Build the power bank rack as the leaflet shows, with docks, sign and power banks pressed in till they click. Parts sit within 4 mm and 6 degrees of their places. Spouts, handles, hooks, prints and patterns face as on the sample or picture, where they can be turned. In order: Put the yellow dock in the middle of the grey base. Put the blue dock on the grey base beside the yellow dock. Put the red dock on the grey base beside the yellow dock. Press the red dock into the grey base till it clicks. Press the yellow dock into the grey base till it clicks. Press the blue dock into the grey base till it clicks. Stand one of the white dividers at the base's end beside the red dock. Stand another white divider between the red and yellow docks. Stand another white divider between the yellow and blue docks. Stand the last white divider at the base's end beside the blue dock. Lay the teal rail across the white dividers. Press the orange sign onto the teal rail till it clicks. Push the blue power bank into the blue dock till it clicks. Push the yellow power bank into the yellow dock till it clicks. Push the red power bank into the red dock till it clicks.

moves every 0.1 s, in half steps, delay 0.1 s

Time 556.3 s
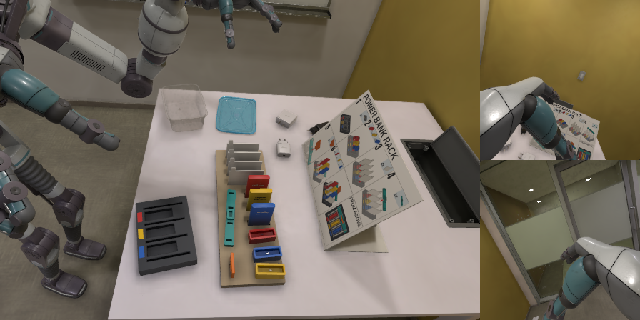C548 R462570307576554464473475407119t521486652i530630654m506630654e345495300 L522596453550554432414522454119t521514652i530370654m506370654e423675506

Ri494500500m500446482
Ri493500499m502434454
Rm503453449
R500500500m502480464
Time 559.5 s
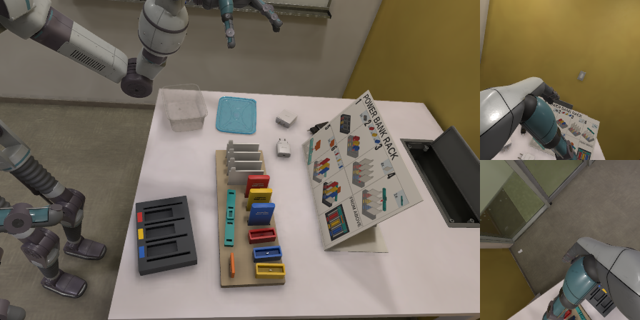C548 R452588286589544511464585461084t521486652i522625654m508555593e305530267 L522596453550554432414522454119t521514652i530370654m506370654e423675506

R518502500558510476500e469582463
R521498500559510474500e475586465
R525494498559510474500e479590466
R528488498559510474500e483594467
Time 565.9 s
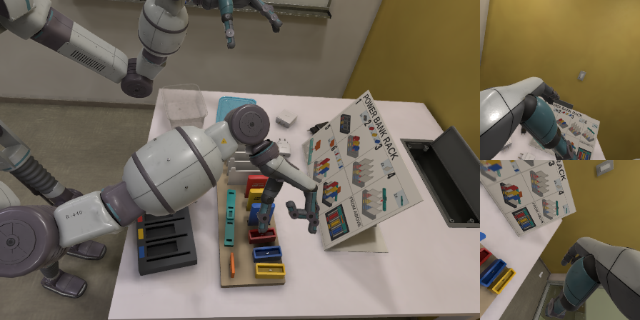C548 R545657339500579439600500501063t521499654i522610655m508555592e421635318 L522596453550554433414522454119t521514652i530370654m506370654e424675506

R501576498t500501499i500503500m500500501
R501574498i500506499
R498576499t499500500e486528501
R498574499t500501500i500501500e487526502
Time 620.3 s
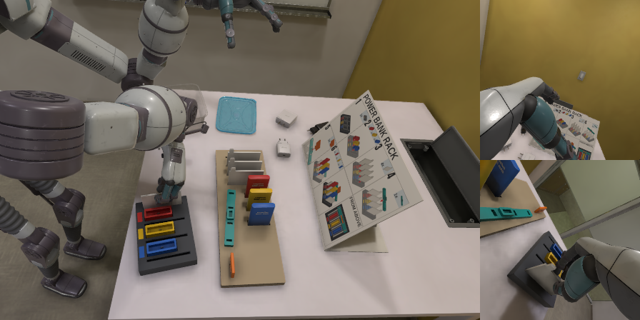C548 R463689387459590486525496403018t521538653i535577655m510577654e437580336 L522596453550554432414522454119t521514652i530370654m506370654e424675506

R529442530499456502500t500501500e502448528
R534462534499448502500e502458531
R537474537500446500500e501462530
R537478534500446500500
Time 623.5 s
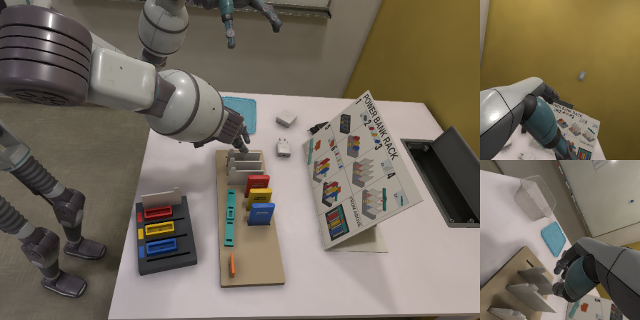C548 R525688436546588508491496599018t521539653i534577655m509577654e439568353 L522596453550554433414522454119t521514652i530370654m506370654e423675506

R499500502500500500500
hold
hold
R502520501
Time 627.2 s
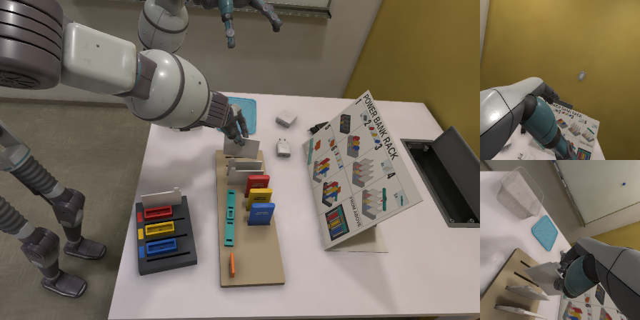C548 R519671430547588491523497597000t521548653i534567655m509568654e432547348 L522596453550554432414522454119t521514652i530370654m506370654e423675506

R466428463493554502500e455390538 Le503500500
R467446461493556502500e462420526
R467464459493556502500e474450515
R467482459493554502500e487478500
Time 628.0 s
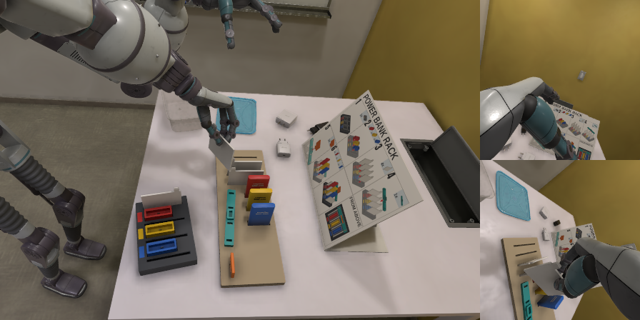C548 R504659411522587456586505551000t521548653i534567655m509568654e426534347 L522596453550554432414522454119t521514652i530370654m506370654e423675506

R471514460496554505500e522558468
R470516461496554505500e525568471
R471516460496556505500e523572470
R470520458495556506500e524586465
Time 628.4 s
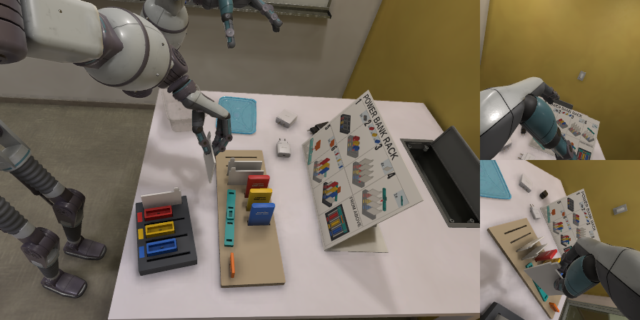C548 R496661402499586450599508513000t521548653i534567655m509568654e430547339 L522596453550554433414522454119t521514652i530370654m506370654e423675506

R473518458496554505500e520588464
R471522457498554506500e516582469
R471522454498556506500e511560483
R471524454498556506500e508542491
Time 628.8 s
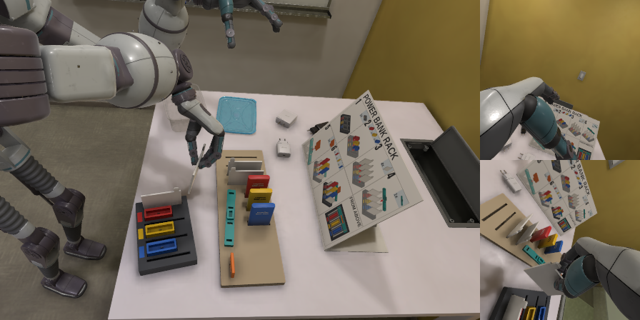C548 R488665393476585453596512473000t521548653i534567655m509568654e433562332 L522596453550554433414522454119t521514652i530370654m506370654e423675506

R471524457499556507500e505532491
R471530457499556507500e503534487
R471536454500554506500e501538483
R472536453500554506500e497530479
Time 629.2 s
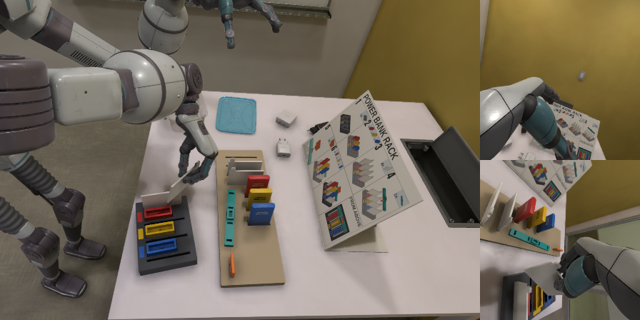C548 R481670384457584467577515438000t521548653i534567655m509568654e433569329 L522596453550554432414522454119t521514652i530370654m506370654e424675506

R469544450502556507500e497528479
R468546451503556505500e495532472
R469548453502554504500
R471548454502550504500
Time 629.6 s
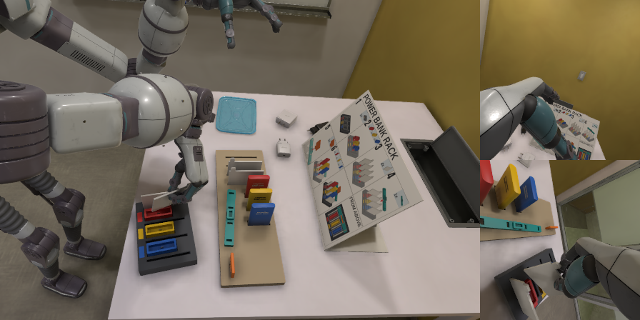C548 R473680374445583489545518413000t521548653i534567655m509568654e432576322 L522596453550554432414522454119t521514652i530370654m506370654e423675506

R476544464502538504500
R485540477500524503500
R492530491499512502500
hold
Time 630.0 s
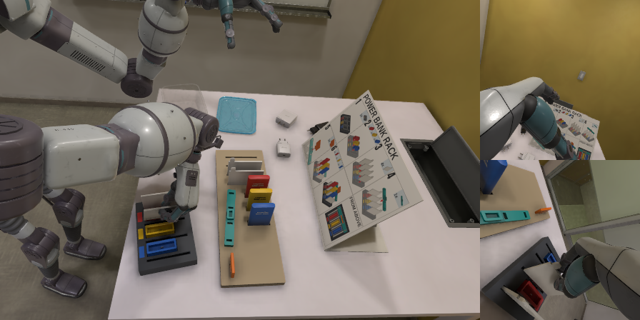C548 R469688369442582501526520405000t521548653i534567655m509568654e430583317 L522596453550554433414522454119t521514652i530370654m506370654e424675506

hold
hold
hold
R500504500497498500500
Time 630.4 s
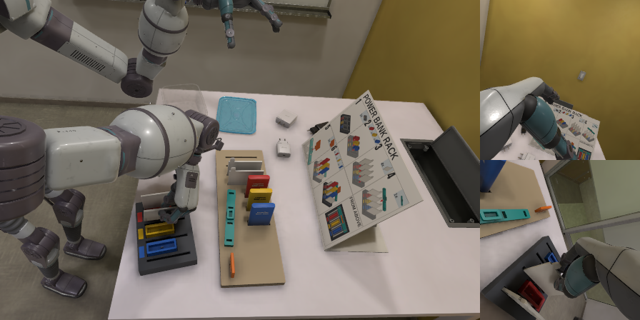C548 R469688369442582501526519405000t521548653i534567655m509568654e430583317 L522596453550554432414522454119t521514652i530370654m506370654e423675506

R500508500494498500500
R499510502
R500508500497500500500
R501504498
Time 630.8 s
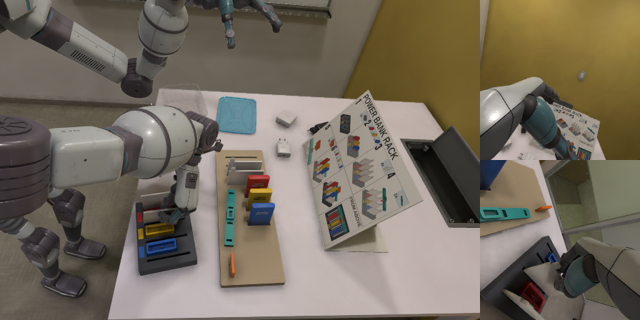C548 R469690369442581498527517405000t521548653i534567655m509568654e431584319 L522596453550554432414522454119t521514652i530370654m506370654e424675506

R502502494
R504502493
R504502493
R504500498
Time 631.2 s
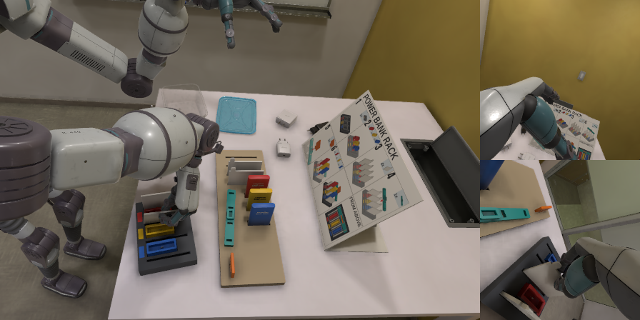C548 R470690368442581498527517405000t521548653i534567654m509568654e431585319 L522596453550554432414522454119t521514652i530370654m506370654e423675506

R502500504498500499500e505494510
R498498514487500497500
R495498525477500493500
R495500530472500492500
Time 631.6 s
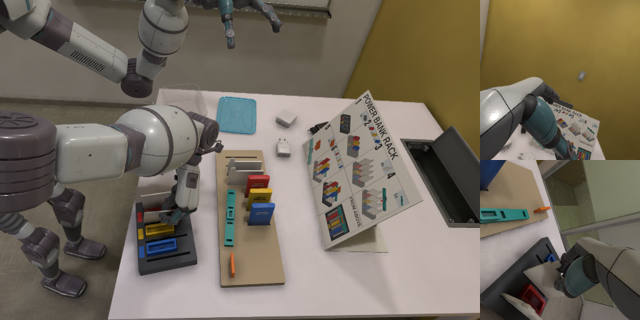C548 R469690370444582491527508404000t521548653i534567655m509568654e433583324 L522596453550554433414522454119t521514652i530370654m506370654e424675506

R494502529474498494500
R496504517483498496500t505525490
R498506506493500499500
hold
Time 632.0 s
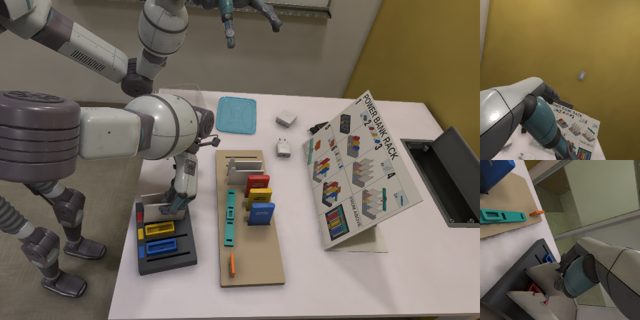C548 R469690374446582480527495404000t521548653i534567655m509567654e436584333 L522596453550554432414522454119t521514652i530370654m506370654e424675506

R500504500500500500500
R499506502500500497500
R495510503500498484500
R490516502502498473500
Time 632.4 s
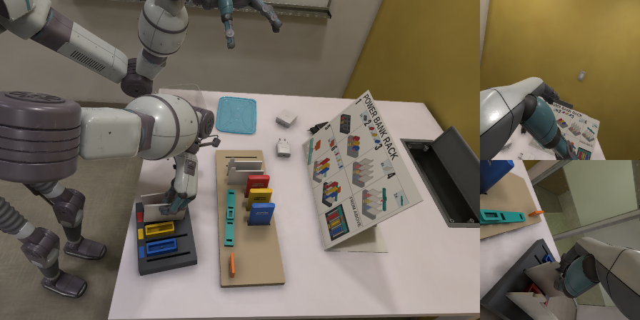C548 R469690374450584480527493404000t521548653i534567655m509567653e436583332 L522596453550554432414522454119t521514652i530370654m506370654e424675506

R487520500502498473500e493492481
R488526495503500481500e495498485
R491526495e496504489
R494528495e500512494
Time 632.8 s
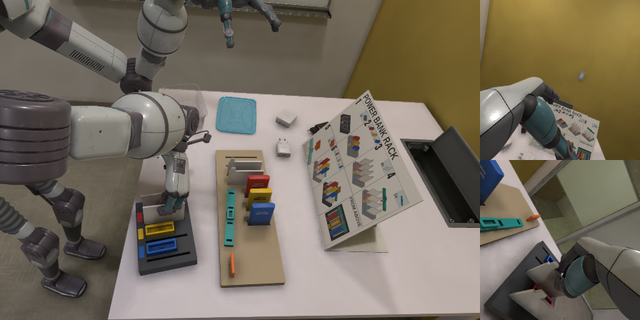C548 R467692374462590480527490404000t521548653i534567655m509567653e435581330 L521596453550554432414522454119t521514652i530370654m506370654e423675506

R496530499499500504500t504525490
R498532499498500509500
R498532499499500507500
R500532497
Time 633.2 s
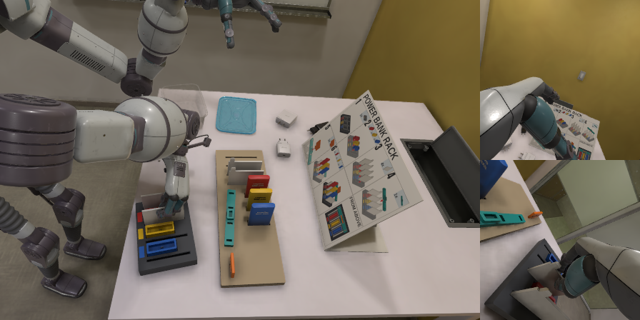C548 R467695374458588479527490404000t520548652i534567655m509567653e436584331 L522596453550554432414522453119t521514652i530370654m506370654e424675506

R497528497
hold
hold
hold
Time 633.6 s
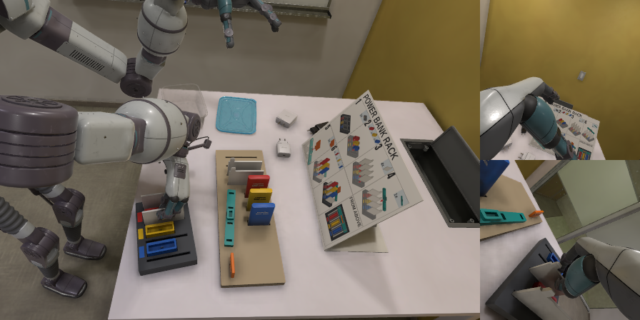C548 R466696374458588479527490404000t520548652i533567654m509567653e436585331 L521596453550554432414522454119t521514652i530370654m506370654e423675506

R498514499t503519493i498490496m499491496
R498504499t501507498i499497499m500497499
R498504499t500499500i500501500m501500500
Rm500501500
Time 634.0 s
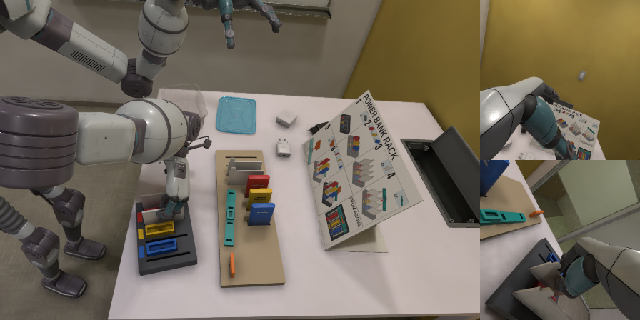C548 R467696374458588480527491404002t520546653i533568655m509568654e436585331 L522596453550554432414522454119t521514652i530370654m506370654e424675506

R498504499i500501500
R498500499t500500499m499501500
R498482499t500498500i500503500m500503500
R502458501500498500500t500493500i500510500m500507500e497468497
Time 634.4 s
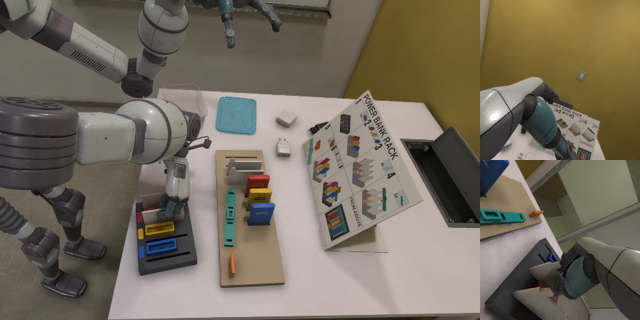C548 R466694374458588480527491404005t520545652i534570655m509570654e436584330 L522596453550554432414522454119t521514652i530370654m506370654e424675506

R509436511500486500500t501493501i500508500e496448505
R517430523500472500500t501495501i500504500e498442514
R525442532500458500500t501499500e500448524
R533462536499450502500e502458525
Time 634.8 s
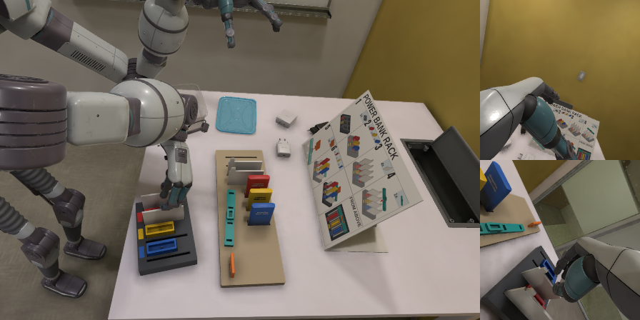C548 R470681377463589472544491411018t521538653i533577655m509576654e435572332 L522596453550554432414522454119t521514652i530370654m506370654e424675506

R537474537500446500500e500462524
R535480535502446501500e497462516
R534480534502446501500
R531486534500446500500e495486493
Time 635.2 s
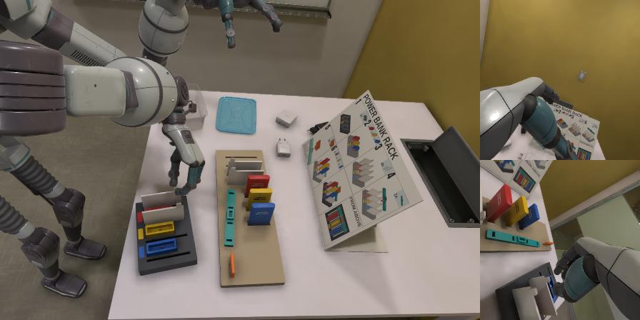C548 R479675384475588460576492435017t521539653i533577655m509577654e435564337 L522596453550554432414522454119t521514652i530370654m506370654e424675506

R531492534500446500500e496520473
R534496534503446500500e495540456
R535498533503444500500e492546448
R534500531503444500500e491532458
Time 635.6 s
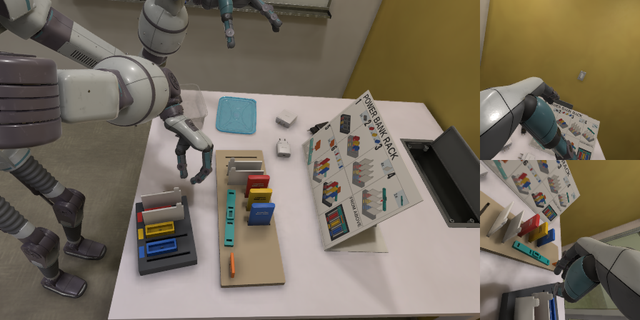C548 R486674392492588453595492470017t521539653i533577655m509577654e434570330 L522596453550554432414522454119t521514652i530370654m506370654e424675506

R534500531502446501500
R532502533502446501500
R534502534501446498500e488488477
R534504531503444500500e487488476
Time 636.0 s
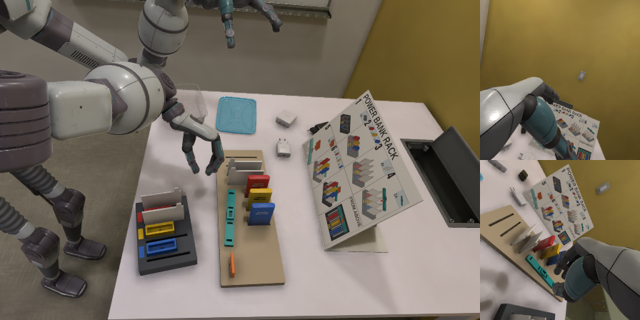C548 R494674399511588453599493509017t521539653i533577655m509577654e432570326 L522596453550554432414522454119t521514652i530370654m506370654e424675506

R535504530503444500500e486490473
R533508529502446501500e488498471
R533506529502446501500e490500475
R535504530502444501500e488498474
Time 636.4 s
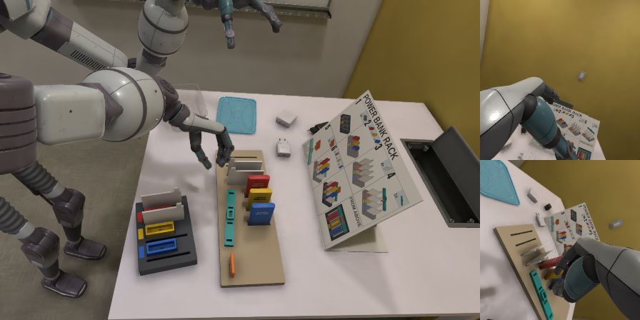C548 R502674406527588460588494547017t521539653i533577655m509577654e430568322 L522596453550554432414522454119t521514652i530370654m506370654e424675506

R536508528503444500500e491500479
R536510528503446500500e493498486
R538512527502446501500e498494499
R539514528502444501500e502488513
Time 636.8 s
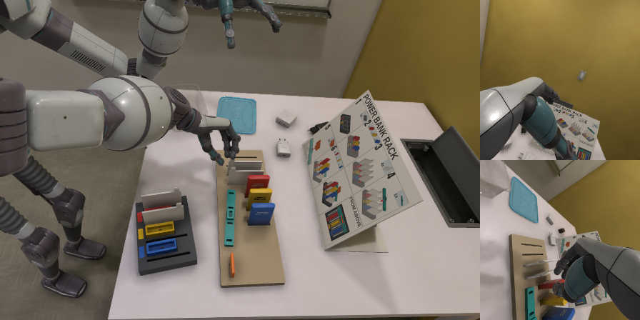C548 R511676413541587474562495578017t521539653i533577655m509577654e429566321 L522596453550554432414522454119t521514652i530370654m506370654e424675506

R538520530503444503500
R539520528502446501500
R539524528502446501500
R541526529502446501500
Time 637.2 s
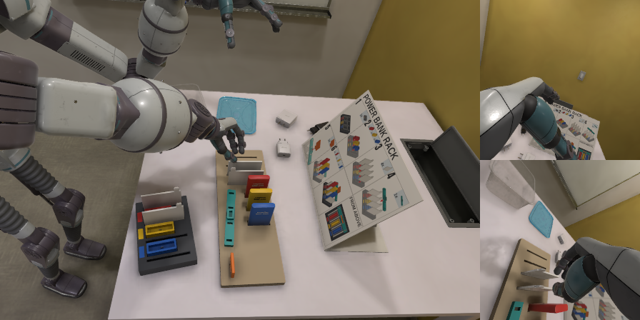C548 R519680420547588492526495596017t521539653i533577655m509577654e432561331 L522596453550554433414522453119t521514652i530370654m506370654e423675506

R539526528500450500500e524494589
R533528526500456500500e522522566
R521532515499468502500e517540533
R510530506499482502500e512542508
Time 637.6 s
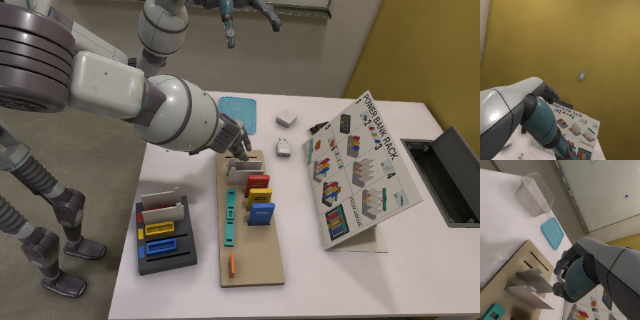C548 R526686426547588507494496600017t521539653i533577655m509577654e437564345 L522596453550554433414522453119t521514652i530370654m506370654e423675506

R504518501e507528498
Re501510498
hold
hold
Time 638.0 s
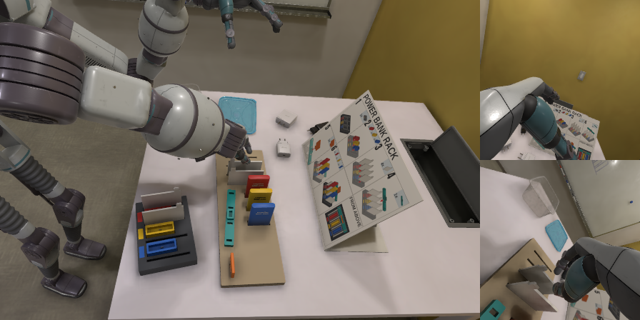C548 R526688426547588508491496600017t521539653i533577655m509577654e437567345 L522595453550554432414522454119t521514652i530370654m506370654e423675506

hold
hold
R503498500
hold
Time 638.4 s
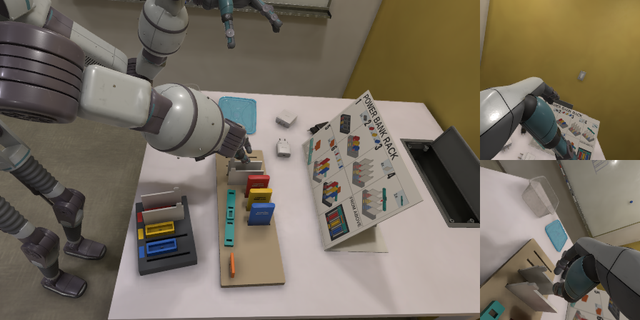C548 R526689426547588508492496600017t521539653i533577655m509577654e438567345 L522596453550554432414522454119t521514652i530370654m506370654e423675506

R500500500
hold
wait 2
R500520500503498500500
R500538500e506548481
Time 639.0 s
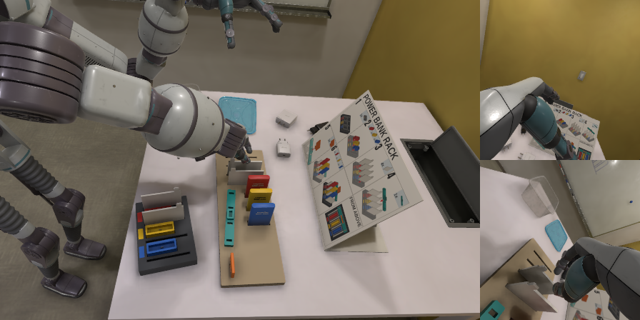C548 R526690426547588508491495599017t521539653i533577655m509577654e438569345 L522596453550554432414522454119t521514652i530370654m506370654e423675506

R500548497e505558478
R503540497e503548484
R502520501
hold
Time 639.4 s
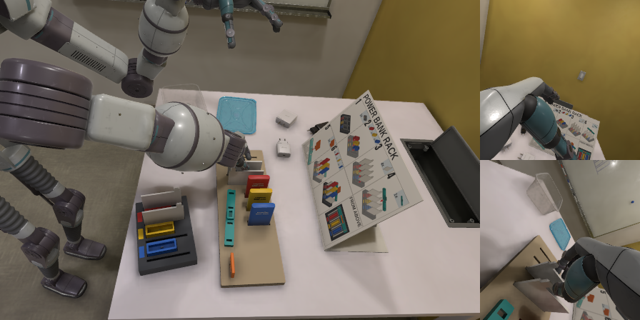C548 R527698425546588509491495599017t521539653i533577655m509577654e438579342 L522596453550554433414522454119t521514652i530370654m506370654e424675506

R499500502
R500500500
hold
hold
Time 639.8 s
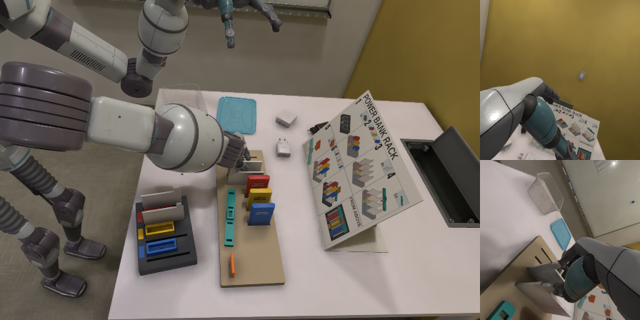C548 R526698426547588509491495599017t521539653i533577655m509577654e438579342 L522596453550554432414522454119t521514652i530370654m506370654e423675506

hold
R498500499
hold
hold
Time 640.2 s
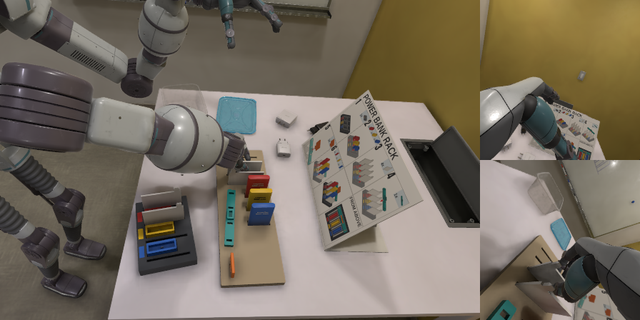C548 R526698425547588509491495599017t521539653i533577655m509577654e438579341 L522596453550554432414522454119t521514652i530370654m506370654e424675506

hold
Rt500501500i500498500m500499500
Rt500504500i500495500m500496500
Ri500495500
Rt500504500i500494500m500496500
Rt500503500i500494499m500496500
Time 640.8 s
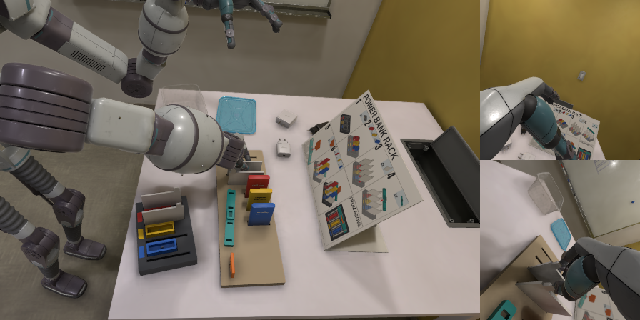C548 R526698425547588509491495599009t522543653i534571655m509573654e438579341 L522596453550554432414522454119t521514652i530370654m506370654e424675506

Rt500503500i500494499m500496500
Rt500503500i500495500m500496500
Rt500499500i500501500m500496500
Rm500496500
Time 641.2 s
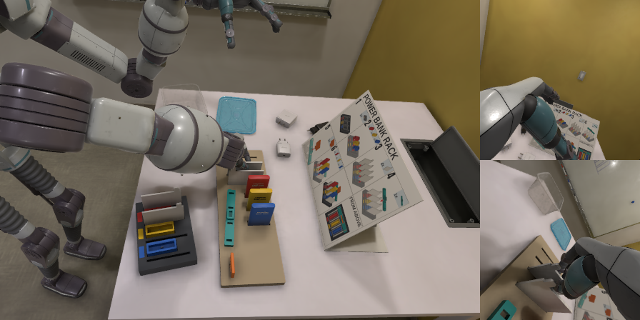C548 R526698425547588509491495599004t522544653i534567655m509568654e438579341 L522596453550554432414522454119t521514652i530370654m506370654e424675506

Rt501510497i499494498m500497498
Rt502522493i498489497m499494496
Rt503529489i497486495m499490494
hold
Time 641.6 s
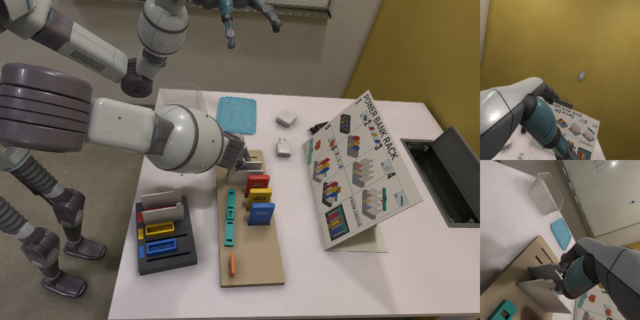C548 R526698425547588509491495599000t522547653i534567655m509567654e438579341 L522596453550554432414522454119t521514652i530370654m506370654e424675506

Ri496485494m499489494
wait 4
R500496500
R500478500
R498454499500498500500e493472486
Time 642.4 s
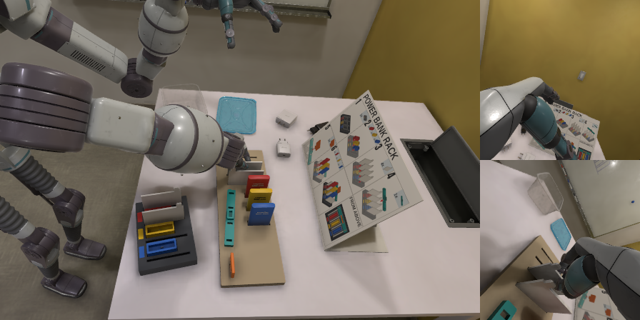C548 R526698426546588509491495599000t521547653i533566655m509567654e438577341 L522596453550554432414522454119t521514652i530370654m506370654e424675506

R493426489500486500500e486462467
R484410479498472499500e481462452
R477402465498460499500e477470441
R473402458497450497500e475480440
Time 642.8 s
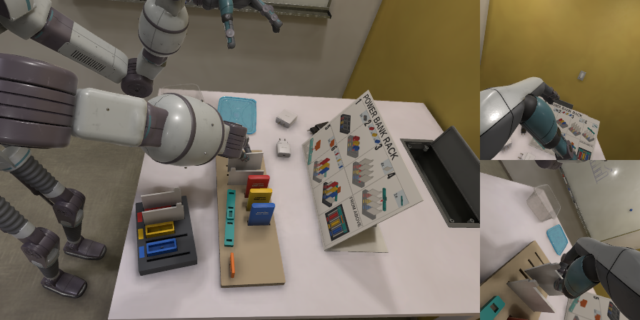C548 R524681423546588515477495597000t521547653i533566655m509567654e434570332 L522596453550554432414522454119t521514652i530370654m506370654e424675506

R471408454496446499500e479486451
R472414455496444499500e485482471
R474422457497444497500
R473434458497444497500
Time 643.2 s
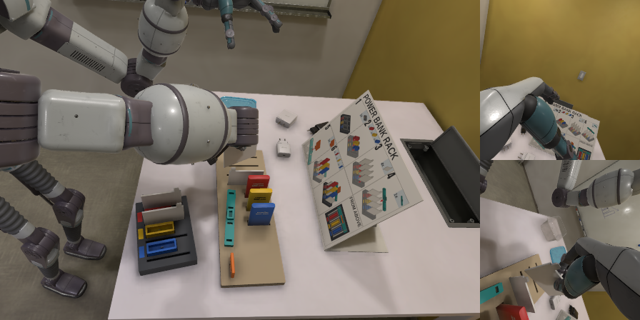C548 R518662414540587529442499581000t521547653i533566655m509567654e430566324 L522596453550554432414522454119t521514652i530370654m506370654e424675506

R471452457497444497500
R473466458498444499500
R474480457498444499500
R474490459497444497500e509506518
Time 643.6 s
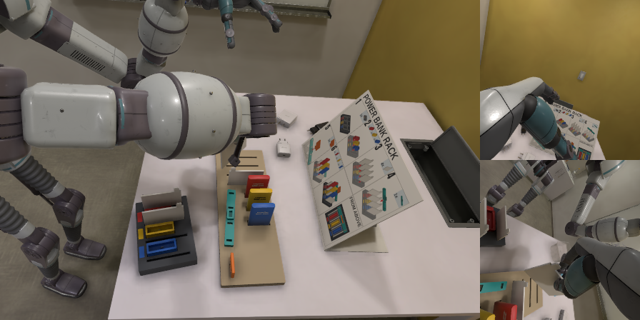C548 R511652405528586542415502552000t521547653i533566655m509567654e430566323 L522596453550554432414522454119t521514652i530370654m506370654e423675506

R474494459498444496500e509502521
R473496461500444497500e509502521
R473498461500444497500
R474502459500446497500e508516509
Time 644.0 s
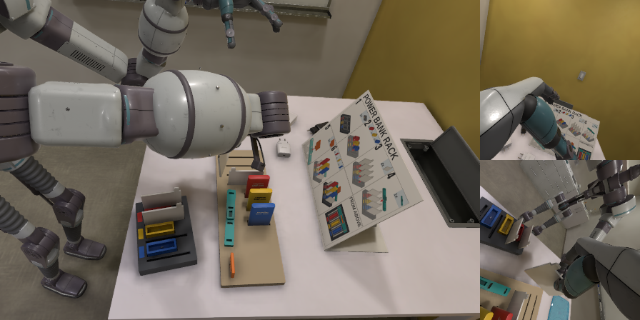C548 R505650397512586550401505515000t521547653i533566655m509567654e432566326 L522596453550554432414522454119t521514652i530370654m506370654e424675506

R474498459501444496500e504520501
R474500459501444496500e503512503
R473504461500444497500
R473504464501444498500
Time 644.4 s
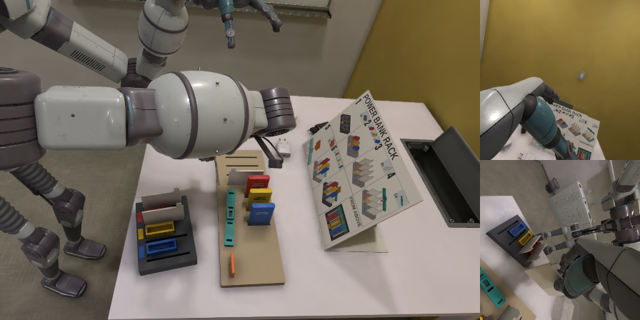C548 R499650388494585552404509475000t521547653i533566655m509567654e432569326 L522596453550554433414522454119t521514652i530370654m506370654e423675506

R473502464501444498500
R474504462503444497500i497484493m499490495e496478505
R473504461503444497500e496474502
R471504463501444498500e494478498
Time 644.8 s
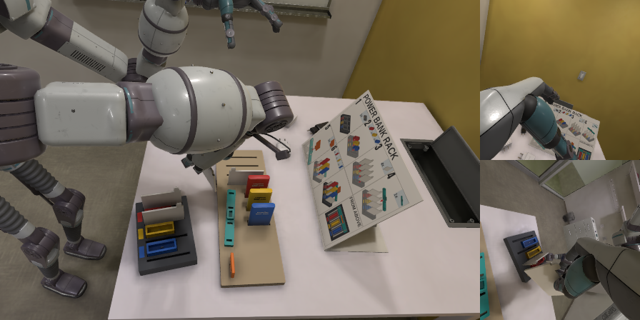C548 R492651380476584548421512439000t521547653i534566655m508567654e431565326 L522596453550554432414522454119t521514652i530370654m506370654e423675506

R471512463503446500500e494486492
R473518464503446500500e492488488
R473530464503444500500e493494486
R473544464503444500500e493500484
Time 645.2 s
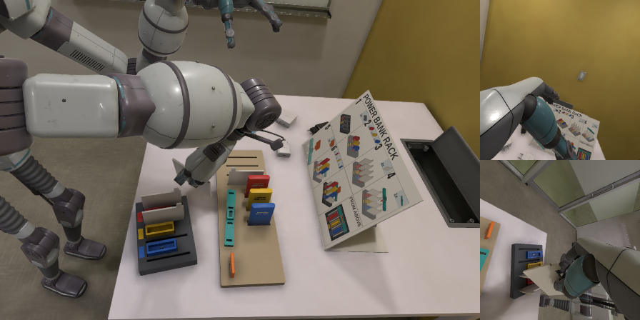C548 R486653372459583537452514414000t521547653i535565655m508567654e430563323 L522596453550554432414522454119t521514652i530370654m506370654e423675506

R473556464504446498500e491506477
R472568465503446500500e493512478
R470582464504446501500e496520480
R472588465504446501500e495532475
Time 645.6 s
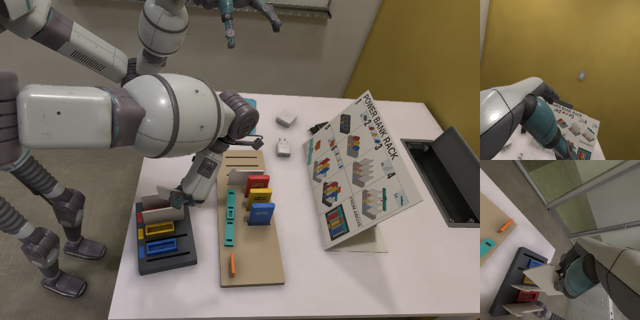C548 R479666363447582520490517402000t521547653i535565655m508567654e428566319 L522596453550554432414522454119t521514652i530370654m506370654e424675506

R475588468503450500500e493540471
R477584472503458500500e495538475
R484564481503472500500e498526487
R492546491501486498500
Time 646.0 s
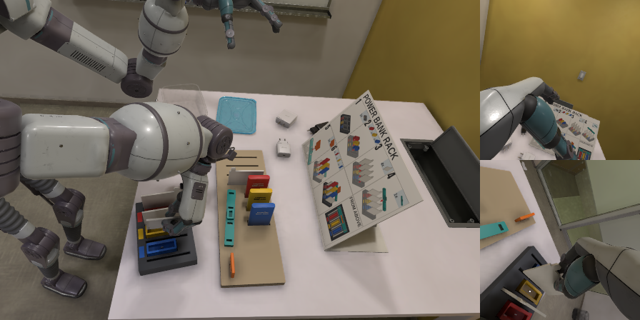C548 R474684356442581503523520405000t521547653i535565655m508567654e428573314 L522596453550554432414522454119t521514652i530370654m506370654e424675506

R496524499
R499510502
hold
hold
